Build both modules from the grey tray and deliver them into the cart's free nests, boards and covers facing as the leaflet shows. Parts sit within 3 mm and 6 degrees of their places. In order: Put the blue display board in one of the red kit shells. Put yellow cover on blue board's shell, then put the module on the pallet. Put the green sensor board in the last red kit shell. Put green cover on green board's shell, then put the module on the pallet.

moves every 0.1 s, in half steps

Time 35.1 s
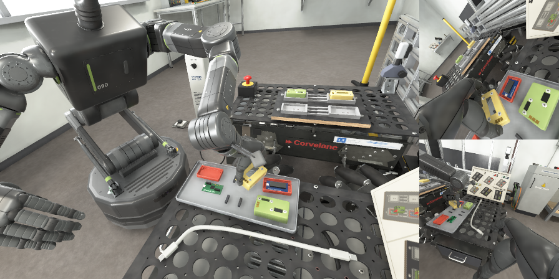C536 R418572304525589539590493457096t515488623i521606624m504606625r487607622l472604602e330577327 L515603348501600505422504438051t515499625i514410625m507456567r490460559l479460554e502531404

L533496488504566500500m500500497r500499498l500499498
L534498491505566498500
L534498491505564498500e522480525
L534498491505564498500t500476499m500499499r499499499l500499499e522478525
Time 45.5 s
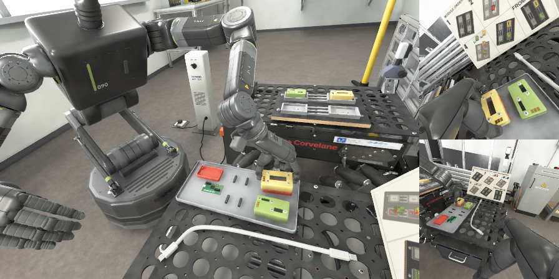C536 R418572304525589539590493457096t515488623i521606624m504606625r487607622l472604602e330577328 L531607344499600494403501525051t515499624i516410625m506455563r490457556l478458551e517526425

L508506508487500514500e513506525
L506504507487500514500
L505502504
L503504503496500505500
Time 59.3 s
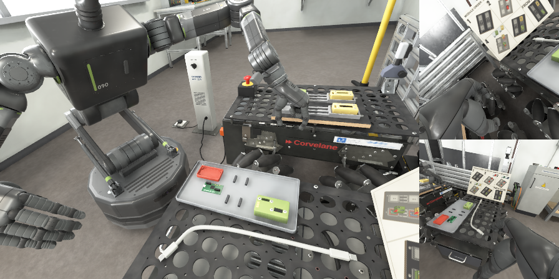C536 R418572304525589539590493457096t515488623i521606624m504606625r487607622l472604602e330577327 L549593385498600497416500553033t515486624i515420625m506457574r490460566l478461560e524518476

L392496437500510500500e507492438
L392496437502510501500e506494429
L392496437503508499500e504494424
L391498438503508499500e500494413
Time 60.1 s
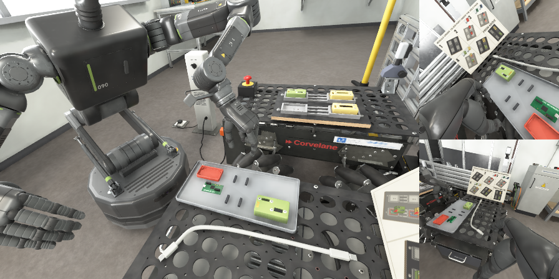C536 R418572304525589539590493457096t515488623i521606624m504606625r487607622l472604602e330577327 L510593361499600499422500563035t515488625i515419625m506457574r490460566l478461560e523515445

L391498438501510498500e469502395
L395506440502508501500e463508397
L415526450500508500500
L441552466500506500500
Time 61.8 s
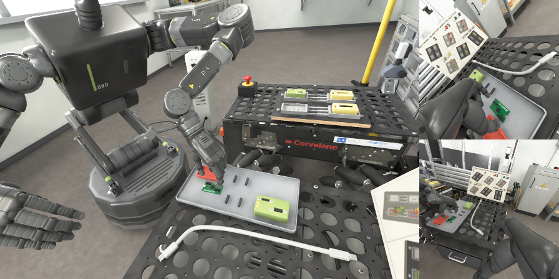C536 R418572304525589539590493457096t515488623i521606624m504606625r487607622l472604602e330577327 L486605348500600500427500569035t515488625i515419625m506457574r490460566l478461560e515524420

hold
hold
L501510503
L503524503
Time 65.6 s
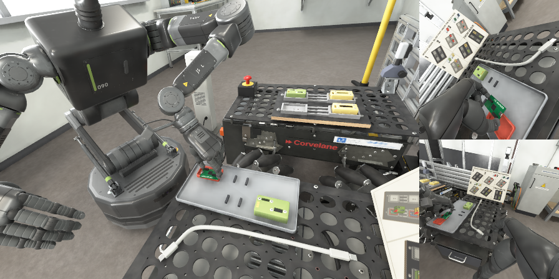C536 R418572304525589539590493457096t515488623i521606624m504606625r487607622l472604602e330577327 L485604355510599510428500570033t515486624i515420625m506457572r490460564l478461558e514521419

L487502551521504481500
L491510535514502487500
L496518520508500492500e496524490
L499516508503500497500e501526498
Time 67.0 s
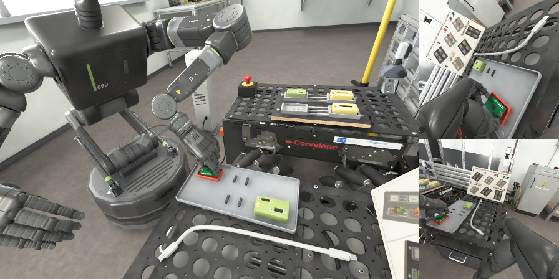C536 R418572304525589539590493457096t515488623i521606624m504606625r487607622l472604602e330577328 L484609362518597517429500571033t515486624i515420625m506457572r490460564l478461558e512524415

L499506502
L497502501
hold
hold
L499498502
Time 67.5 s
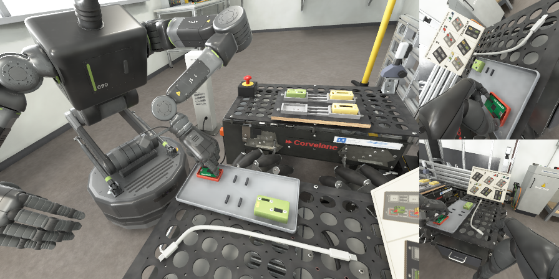C536 R418572304525589539590493457096t515488623i521606624m504606625r487607622l472604602e330577327 L483610362518597517429500571033t515486624i515420625m506457572r490460564l478461558e511525415

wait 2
Lr500500499
Lt500499500i500501500r500500499
Lt500501500i500499500r500500501
Lr500500501
Lt500502500i500498500
hold
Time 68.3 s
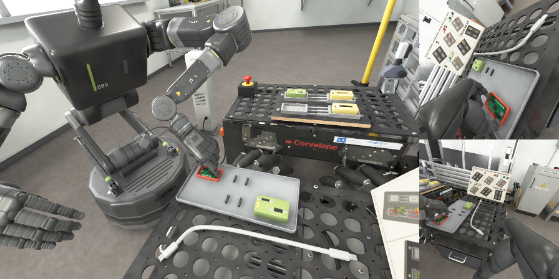C536 R418572304525589539590493457096t515488623i521606624m504606625r487607622l472604602e330577327 L483610362518597517429500571034t515487624i515419625m506457572r490460564l478461558e511525415

Lt500502500m500500501r500500501l500500501
L501494503496500505500m500500502
L501490503492500509500r500500501
L503482503485500515500r500500501l501500501
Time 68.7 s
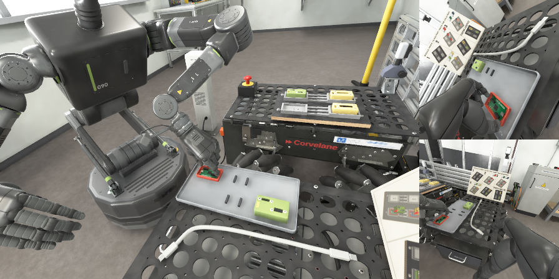C536 R418572304525589539590493457096t515488623i521606624m504606625r487607622l472604602e330577327 L483609362516597516429500571036t515488624i515418625m506457573r490460565l478461558e513525417

L503478503479500519500
L504478506478500521500
L502482505481500518500e525498548
L501488503488500512500
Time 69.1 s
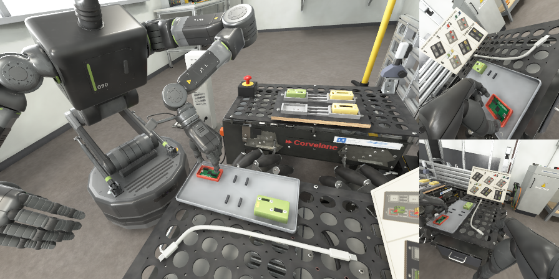C536 R418572304525589539590493457096t515488623i521606624m504606625r487607622l472604602e330577327 L483606362502600502429500571037t515489624i515417625m506457574r490460566l479461559e518524427

hold
hold
hold
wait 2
L501500503
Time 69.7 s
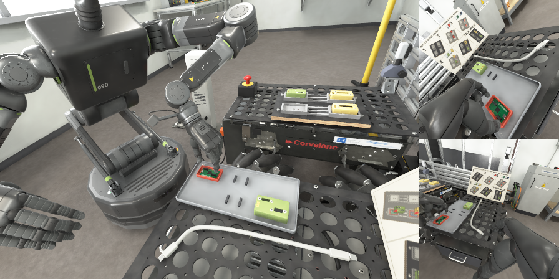C536 R418572304525589539590493457096t515488623i521606624m504606625r487607622l472604602e330577327 L483605362500600500429500571037t515489624i515417625m506457574r490460566l479461559e519524429

hold
hold
L499498502
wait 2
L523498482500494500500t500505500i500495500
L548498459500486500500t500511500i500490500
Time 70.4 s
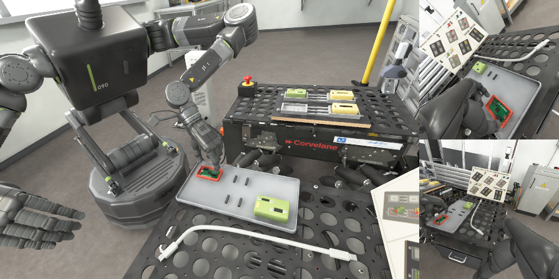C536 R418572304525589539590493457096t515488623i521606624m504606625r487607622l472604602e330577327 L484605361500600500429500570038t515490624i515416625m506457574r490460566l479461559e519524429

L570498438500480500500t500515500i500485500e491500481
L577498431500478500500t500512500e488500473
L582496426498476499500e485504470
L581496428498476499500e482512466
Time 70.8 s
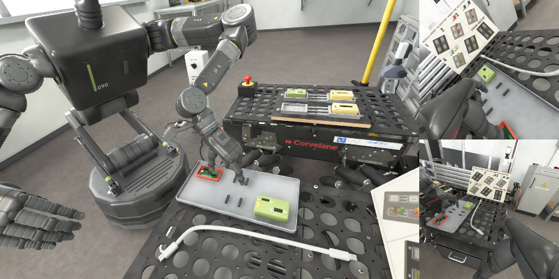C536 R418572304525589539590493457096t515488623i521606624m504606625r487607622l472604602e330577327 L499606347499600501419499559061t515505624i515402625m506457574r490460566l479461559e517525424

L583496429498476499500e478514460
L583496429498476499500e474518454
L577498433498478499500e470522453
L570496438499480497500e468524452
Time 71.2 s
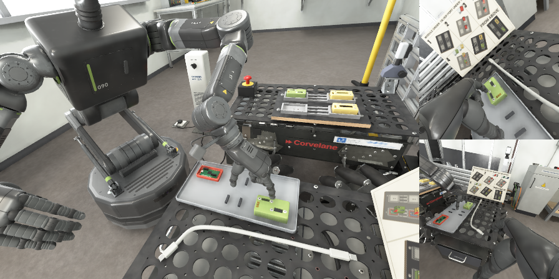C536 R418572304525589539590493457096t515488623i521606624m504606625r487607622l472604602e330577327 L515606333499600500411499545061t515505624i515401625m506457574r490460566l479461559e513527417

L556496450499484497500e469522456
L538498466498488499500e475518467
L520496483498494499500
hold
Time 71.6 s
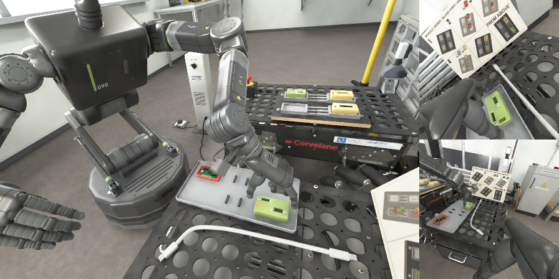C536 R418572304525589539590493457096t515488623i521606624m504606625r487607622l472604602e330577327 L523605325500600500407500537061t515505624i515401625m506457574r490460566l479461559e508530410

hold
hold
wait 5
L501496503
hold
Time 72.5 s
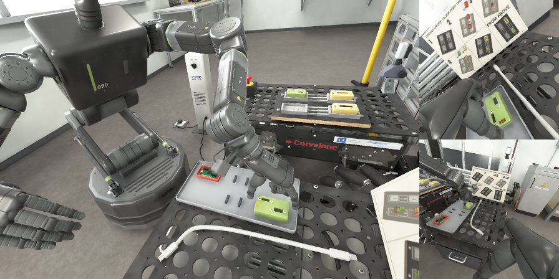C536 R418572304525589539590493457096t515488623i521606624m504606625r487607622l472604602e330577328 L523605325500600500407500537061t515505624i515401625m506457574r490460566l479461559e508530410

hold
hold
L501508503
L502520501
L502526501
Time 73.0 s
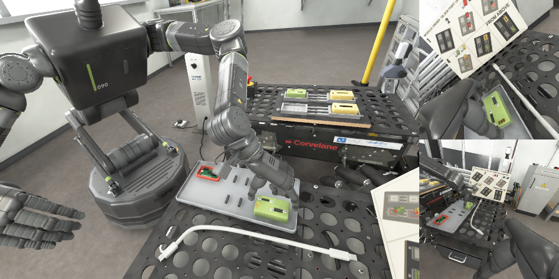C536 R418572304525589539590493457096t515488623i521606624m504606625r487607622l472604602e330577328 L524608325500600500407500537061t515505624i515401625m506457574r490460566l479461559e508531410

L499522502
L499512502
hold
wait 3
Lt500495500i500506500
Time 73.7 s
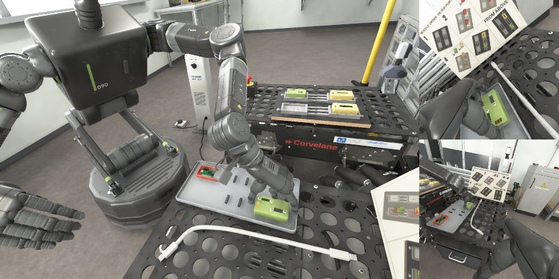C536 R418572304525589539590493457096t515488623i521606624m504606625r487607622l472604602e330577328 L524611325500600500407500537061t515505624i515401625m506457574r490460566l479461559e507534410

hold
Li500506500
Lt500496500i500506500
Lt500499500i500502500
Lt500491501i500509501m500500499r500500499
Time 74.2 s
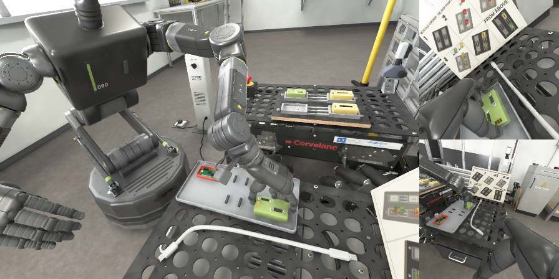C536 R418572304525589539590493457096t515488623i521606624m504606625r487607622l472604602e330577328 L524611325500600500407500537053t515501624i515409625m506457574r490460566l479461559e507534410

Lt500482501i501517501m500500497r500500497l500500497
Lt501476500i502523499
L501488503i502523499m500500497r500500497
L501468503m500500497r500500497l501499498
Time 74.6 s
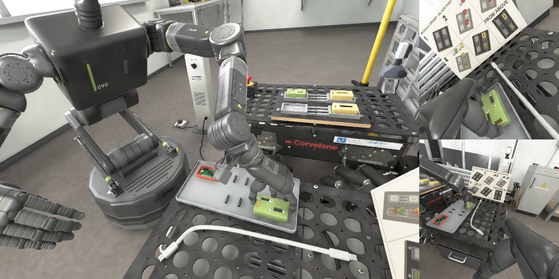C536 R418572304525589539590493457096t515488623i521606624m504606625r487607622l472604602e330577328 L524610325500600500407500537051t515499625i515410625m507457570r490460562l479461556e507533410

L487456516m500500497l501499498
L462460538498500499500m500500497r500500497l501499498e523466527
L438474558494500499500m500500497r500500497l500500498e529468539
L426488571492500499500e528478540
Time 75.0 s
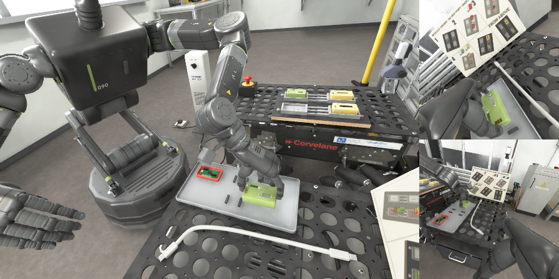C536 R418572304525589539590493457096t515488623i521606624m504606625r487607622l472604602e330577327 L516603333501600497407502537051t515499625i515410625m507456566r491460559l479460554e511527415

L419494577492500499500m500500497r500499498l500500498e525486539
L416500579494500499500e519494532
L418500580494500499500e515498526
L418498580494500499500m500499499r499499499l500499499e509502519
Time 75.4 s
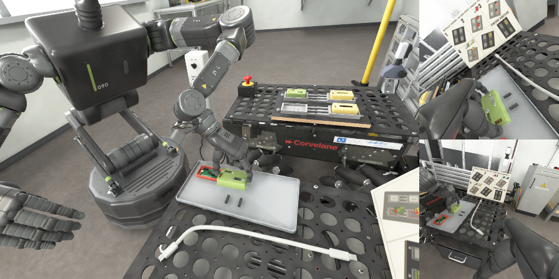C536 R418572304525589539590493457096t515488623i521606624m504606625r487607622l472604602e330577327 L500603348502600492407505537051t515499625i515410625m507456564r491459558l479460552e516525422

L419500577494500499500e506506511
L423500574494500499500e503510503
L435500561496500500500t501476500m500499499r500499499e501512498
L449500548496500500500e499510497
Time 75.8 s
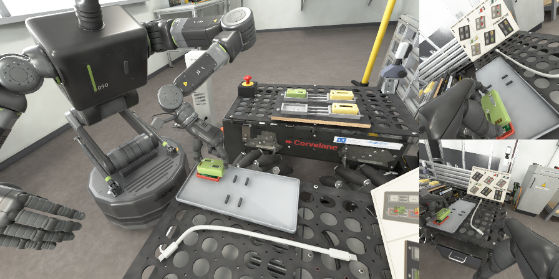C536 R418572304525589539590493457096t515488623i521606624m504606625r487607622l472604602e330577327 L486603360503599487407507537052t515499625i515410625m507455563r490458557l478459551e517526423

L470498531
L485498515
hold
hold
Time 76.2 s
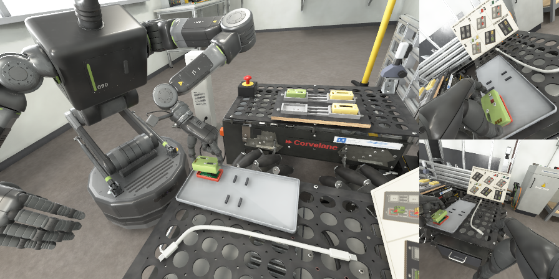C536 R418572304525589539590493457096t515488623i521606624m504606625r487607622l472604602e330577327 L483603363502599487407507537052t515499625i515410625m506455562r490458556l478459551e516527423

hold
hold
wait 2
L504506502
L504514502501500498500
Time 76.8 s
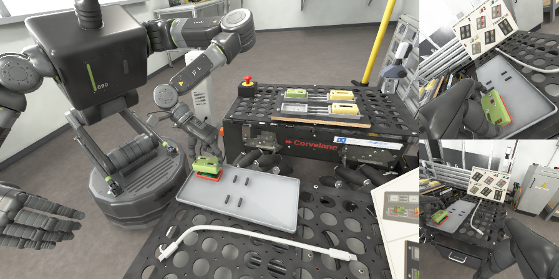C536 R418572304525589539590493457096t515488623i521606624m504606625r487607622l472604602e330577327 L483603363502599487407507537052t515499625i515410625m506455562r490458556l478459551e516527423

L503520503
L501518503
L500510500
L502504496
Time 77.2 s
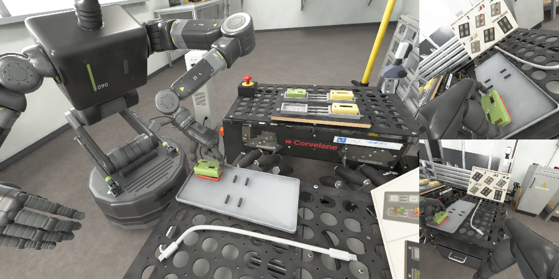C536 R418572304525589539590493457096t515488623i521606624m504606625r487607622l472604602e330577327 L484607363503599487408508537052t515499625i515410625m506455562r490458556l478459551e516530422

L502498494
L502498494
L502500494506500501500
L503502493514500502500
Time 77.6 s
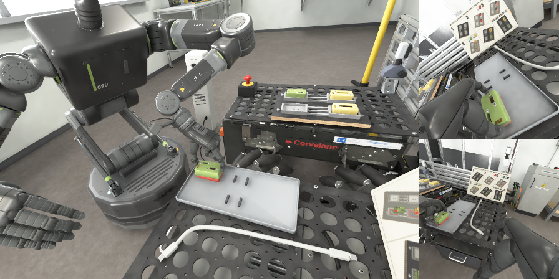C536 R418572304525589539590493457096t515488623i521606624m504606625r487607622l472604602e330577327 L484608362503599490408507537052t515499625i515410625m506455562r490458556l478459551e516530422

L501504492518500503500
L501504492518500503500e490492483
L502504496512500503500e493494486
L500502500
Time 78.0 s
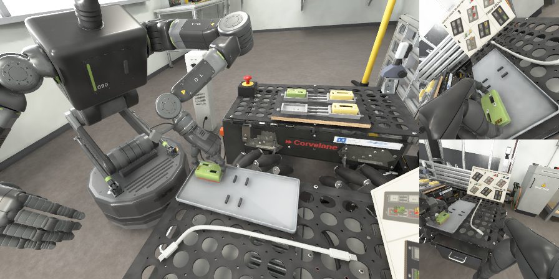C536 R418572304525589539590493457096t515488623i521606624m504606625r487607622l472604602e330577327 L485609360501600500407501538052t515499625i515410625m506455562r490458556l478459551e514528419

L499506502
L499504502
L501504503
L501506503
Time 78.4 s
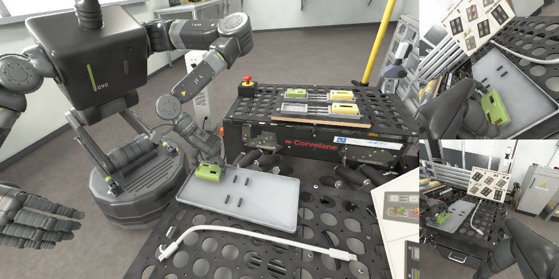C536 R418572304525589539590493457096t515488623i521606624m504606625r487607622l472604602e330577327 L485609360501600500407501538052t515499625i515410625m506455562r490458556l478459551e514529419

hold
hold
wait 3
L499482502
L501458503
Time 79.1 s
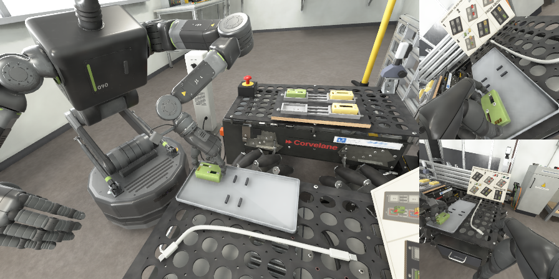C536 R418572304525589539590493457096t515488623i521606624m504606625r487607622l472604602e330577327 L485609360501600500407500538052t515499625i515410625m506455562r490458556l478459551e514529419

L504430506e507456514
L513418514e512446527
L539434536e526454557
L566460559e538470588
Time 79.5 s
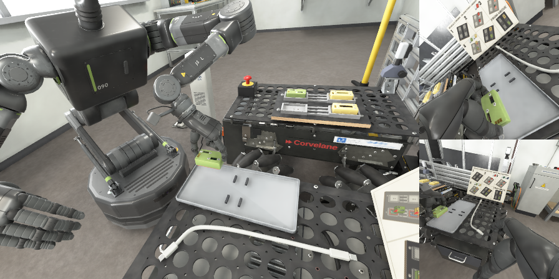C536 R418572304525589539590493457096t515488623i521606624m504606625r487607622l472604602e330577327 L488596363501600500407501538052t515499625i515410625m506455562r490458556l478459551e517520425

L584484577e542484611
L587494581e536490620
L589498582500498500500e528494623
L589498582e517498623
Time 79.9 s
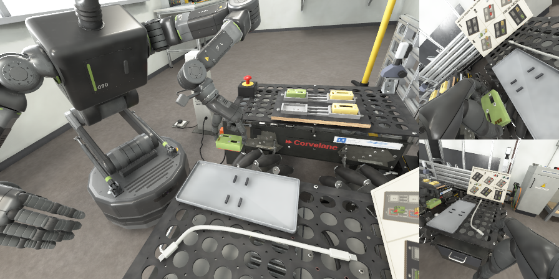C536 R418572304525589539590493457096t515488623i521606624m504606625r487607622l472604602e330577327 L505594378501600500407501537052t515499625i515410625m506455562r490458556l478459551e524517448

L588498579e510502624
L588496579e499502624
L587500581e491508622
L588496579e483510617
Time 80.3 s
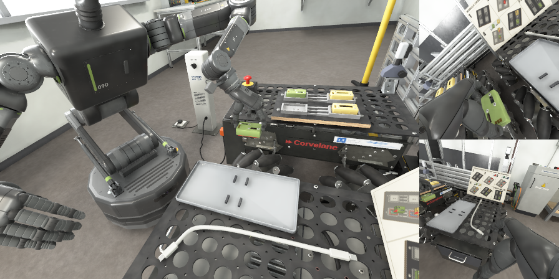C536 R418572304525589539590493457096t515488623i521606624m504606625r487607622l472604602e330577328 L522594393501600500407500537052t515499625i515410625m506455562r490458556l478459551e525517472

L589500582t503476500i501522499r500499499e476516612
L590498580e470530611
L590498580e466530601
L587496581e464524585
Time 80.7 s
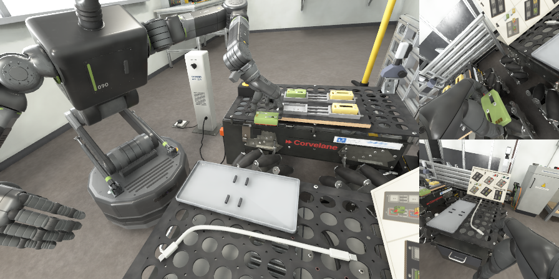C536 R418572304525589539590493457096t515488623i521606624m504606625r487607622l472604602e330577327 L540594409500600500407500537052t517499625i515410625m506455562r490457556l478459551e519522494

L588496579t500476499e464514574
L588496579e466514559
L590498580
L585498580501498498500
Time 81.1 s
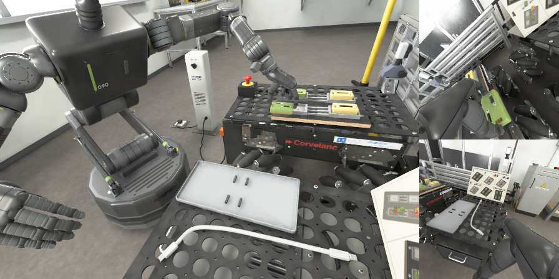C536 R418572304525589539590493457096t515488623i521606624m504606625r487607622l472604602e330577327 L557594424500600500407500537052t517499625i515410625m506455562r490457556l478459551e512525507

L583498577t499477500
L574500566
L555510550
L529518528
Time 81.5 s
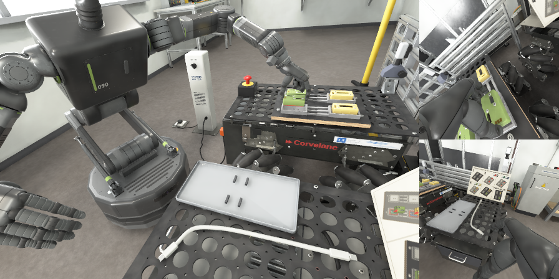C536 R419572304525589539590493457096t515488623i521606624m504606625r487607622l472604602e330577327 L572595437501600500407501536052t515499625i515410625m506455562r490457556l478459551e509527512

L511514511
hold
hold
hold
hold
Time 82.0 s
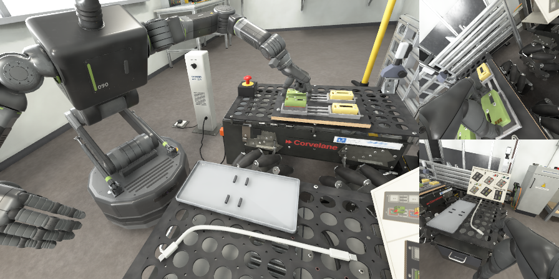C536 R419572304525589539590493457096t515488623i521606624m504606625r487607622l472604602e330577327 L574598439501600500407501536052t515499625i515410625m506455562r490457556l478459551e509527512

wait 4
L498496499
L496496498
hold
hold
hold
